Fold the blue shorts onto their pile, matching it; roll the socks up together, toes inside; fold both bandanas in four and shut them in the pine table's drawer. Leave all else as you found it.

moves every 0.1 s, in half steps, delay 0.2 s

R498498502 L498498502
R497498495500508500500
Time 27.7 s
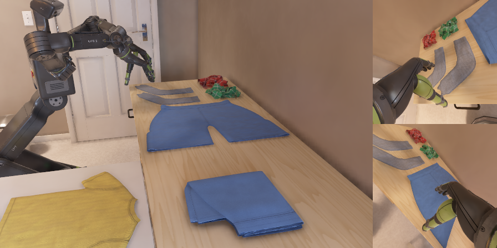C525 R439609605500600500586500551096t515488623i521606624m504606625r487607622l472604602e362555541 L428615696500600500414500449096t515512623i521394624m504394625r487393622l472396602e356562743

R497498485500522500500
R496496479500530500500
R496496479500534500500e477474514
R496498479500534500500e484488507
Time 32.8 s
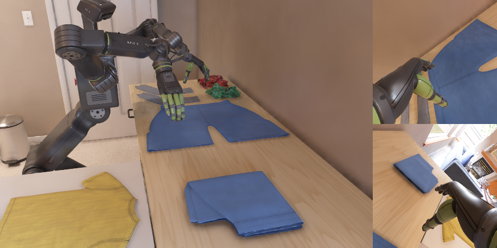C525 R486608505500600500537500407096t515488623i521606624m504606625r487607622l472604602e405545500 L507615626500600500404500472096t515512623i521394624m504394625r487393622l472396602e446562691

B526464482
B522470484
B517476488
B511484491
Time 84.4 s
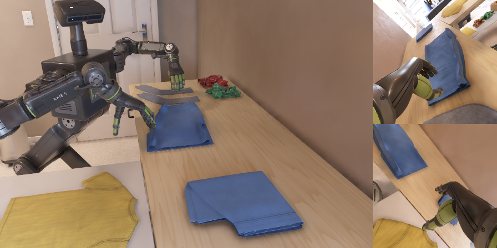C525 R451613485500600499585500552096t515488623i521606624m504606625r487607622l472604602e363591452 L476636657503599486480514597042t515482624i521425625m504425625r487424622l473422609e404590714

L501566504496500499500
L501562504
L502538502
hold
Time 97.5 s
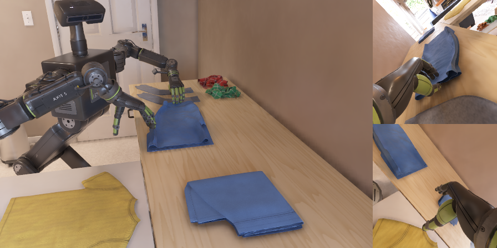C525 R451613486500600499585500552096t515488623i521606624m504606625r487607622l472604602e363591452 L476653660506596473480528594034t515477625i522426627m505428627r485426623l470423612e404592714

L500486498508500502500l501495498
L503484496510500502500i500499500
L503484496510500502500t500499500
L503482495508500502500
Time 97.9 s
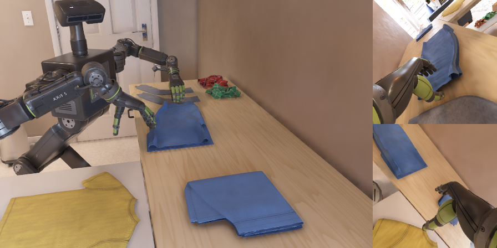C525 R451613486500600499585500552096t515488623i521606624m504606625r487607622l472604602e363591452 L476651661504598479480521596063t515493624i521414626m504415625r487414622l472413609e404591714

L503478495508500502500
L503476495508500502500
L504476493508500502500
L504476493507500504500
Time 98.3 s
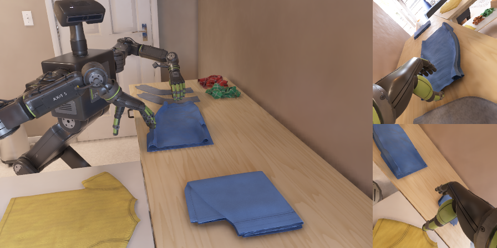C525 R451613486500600499585500552096t515488623i521606624m504606625r487607622l472604602e363591452 L477647660503599486480515597062t515492624i521414625m504415625r487414622l472412609e405590714

L504478493508500502500
L501486494
L500494498
hold
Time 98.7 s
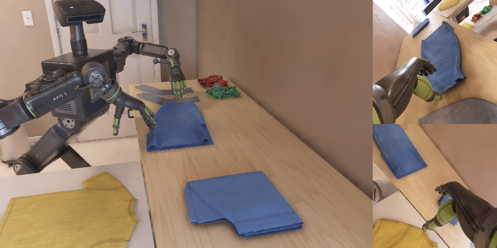C525 R451613486500600499585500552096t515488623i521606624m504606625r487607622l472604602e363591452 L477642659502600491480509597062t515492624i521414625m504415625r487414622l472412609e406589714

hold
hold
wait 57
L502510490502500502500
L504524482
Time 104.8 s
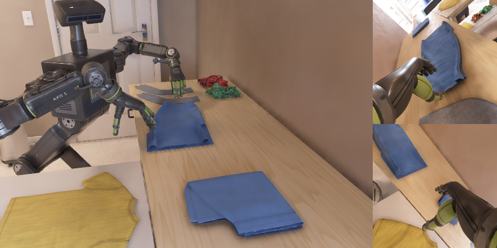C525 R451613486500600499585500552096t515488623i521606624m504606625r487607622l472604602e363591452 L477642659502600491480509597062t515492624i521414625m504415625r487414622l472412609e406589714

L502530480502502500500
L504530480
L504530480504500501500
L502530480
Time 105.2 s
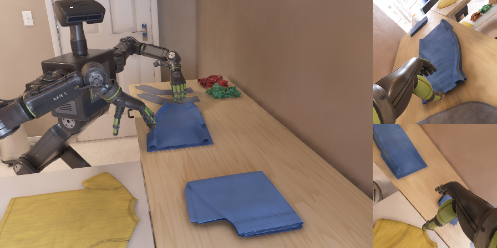C525 R451613486500600499585500552096t515488623i521606624m504606625r487607622l472604602e363591452 L478647656501600492480508598062t515492624i521414625m504415625r487414622l472412609e409589714

L502530480502500500500
L504526482502500498500
L502516488
hold
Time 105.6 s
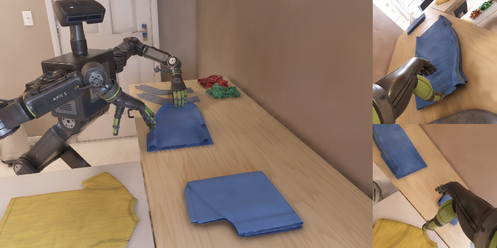C525 R451613486500600499585500552096t515488623i521606624m504606625r487607622l472604602e363591452 L478654652500600494480506598062t515492624i521414625m504415625r487414622l472412609e413589714

hold
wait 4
L500500500
L500504500
L500506500
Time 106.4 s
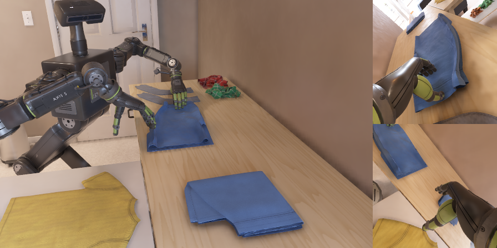C525 R451613485500600499585500552096t515488623i521606624m504606625r487607622l472604602e363591452 L479655651501600495480505598062t515492624i521414625m504415625r487414622l472412609e415589713

L500506498
L500506498
L500506498
L500504500
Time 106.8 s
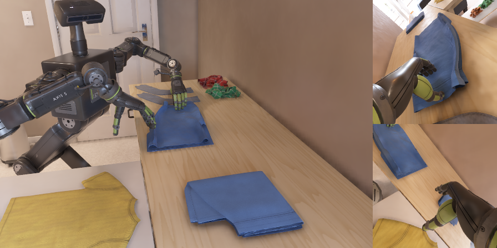C525 R451613486500600499585500552096t515488623i521606624m504606625r487607622l472604602e363591452 L478657650501600495480506598062t515492624i521414625m504415625r487414622l472412609e415589713

L500504500
L500506500
L500506498
L500506498
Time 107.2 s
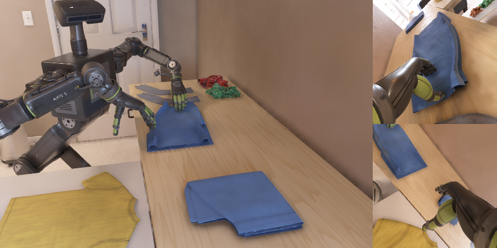C525 R451613485500600499585500552096t515488623i521606624m504606625r487607622l472604602e363591452 L478658650501600495480506598062t515492624i521414625m504415625r487414622l472412609e415589713

L500506500
L500506500
hold
hold
hold
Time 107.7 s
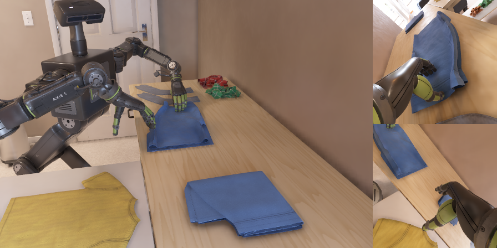C525 R450613485500600500585500552096t515488623i521606624m504606625r487607622l472604602e363591452 L479659650501600495480505598062t515492624i521414625m504415625r487414622l472412609e416589713

Lm499499500
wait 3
L502506500500500502500
Li500501500
hold
L500506500
hold
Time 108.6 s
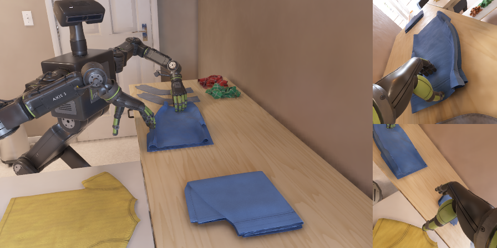C525 R450613485500600500585500552096t515488623i521606624m504606625r487607622l472604602e363591452 L479659650501600495480505598062t515492624i521415625m504415626r487414622l472412609e416589713

hold
hold
hold
Lm500500501
hold
hold
Lm500499500
hold
Li499500500
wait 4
Li501500500
hold
hold
Lt500495500i500505500m500505500r500505500l500506500
L501504496502500500500
L501504494504500501500t500495500i500505500m500505500r500505500l500505500
L501506494t500495500i500505500m500505500r500505500l500505500
L501506494t500495500i500505500m500505500r500505500l500506500
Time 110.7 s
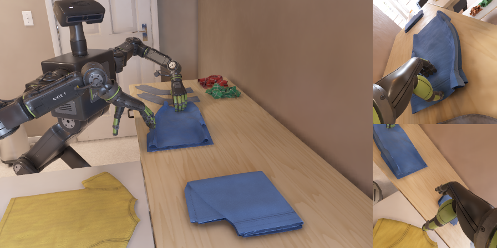C525 R450613485500600500585500552096t515488623i521606624m504606625r487607622l472604602e363591452 L479659650501600496480504598056t515489624i521419625m504418625r487419622l472418609e417589713

L501506494500500502500i500505500m500505500r500505500l500506500
L501506494t500495500i500505500m500504500r500505500l500506500
L501506494t500495500i500505500m500504500r500505500l500506500
L501506494500500500500t500495500i500505500m500504500r500505500l500505500
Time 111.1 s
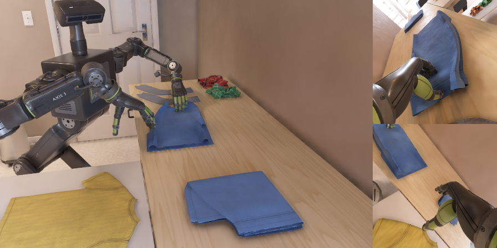C525 R450613485500600500585500552096t515488623i521606624m504606625r487607622l472604602e363591452 L479659648500600496480504598049t515487624i521423625m504423625r487424622l472425609e418589713

L501506496t501500500i500505500m500504501r500505500l500505500
L501506496498500500500t500501500i500505500m500504501r500505500l500505500
L501506494i500505500m500504500r500505500l500505500
L501506494i500505500m500505500r500505500l501505500
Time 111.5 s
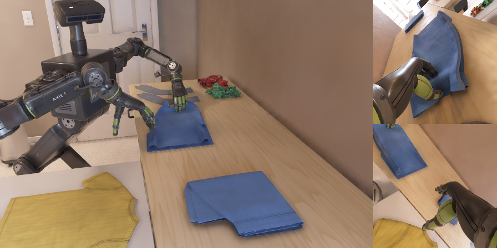C525 R450613485500600500585500552096t515488623i521606624m504606625r487607622l472604602e363591452 L479659647501600495480505598043t515486624i521428625m504427625r487430622l472431609e418589713

L501506494498500502500i500505500m500505500r500506500l501505500
L501506494i500505500r500506500l500505500
L501506494i500506500m500505500r500506500l500505500
L501506494498502500500i500506500m500505500r500506500l500505500
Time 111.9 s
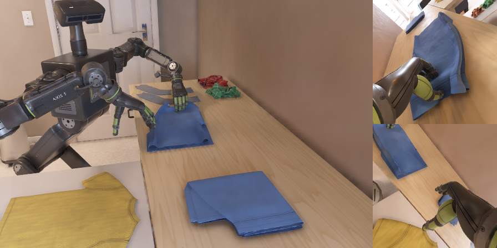C525 R450613485500600500585500552096t515488623i521606624m504606625r487607622l472604602e363591452 L480659646501600494480506598041t515489624i521433626m504433625r487437622l473438609e419590713

L501506494496502499500i500506500m500504500r500506500l500505500
L501506494i500507499m500505500r500506500l500505500
L501506494i500507499m500505500r500506499l500505500
L499506494496500501500i500507499m500505500r500506499l500505500
